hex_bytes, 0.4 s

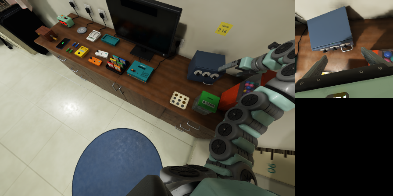R 498 495 363, -2 92 39, 96 13 -23, 110. Base. Camera 742, 0 93 36, 100 0 0

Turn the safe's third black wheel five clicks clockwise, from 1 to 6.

done
